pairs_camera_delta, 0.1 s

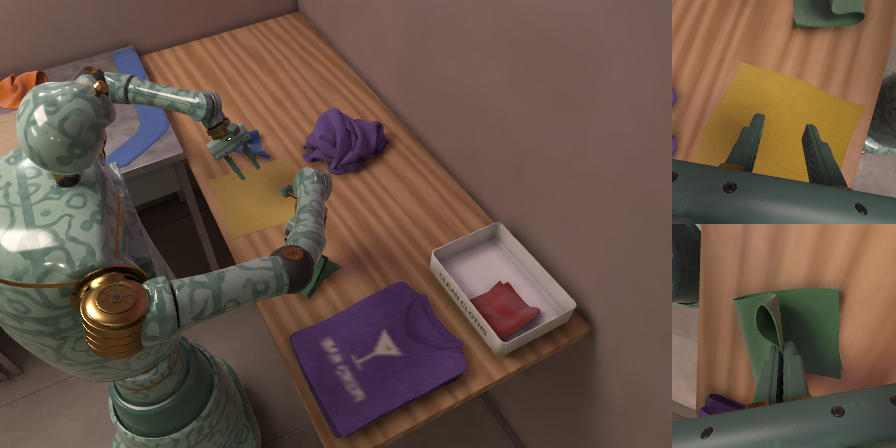R -86 63 1393, -15 73 67, 56 -49 67, 3. L -243 -149 1499, 49 76 43, -79 59 -17, 40. Base. Camera 1984, -3 -64 -77

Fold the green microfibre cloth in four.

R: position x=+8 y=-1 z=+13 rotation rx=+0.0 ry=-0.1 rz=-0.1 grip=-3 | L: position x=+0 y=+0 z=+0 | base forward=+0 left=+0 turn_left=+0.0
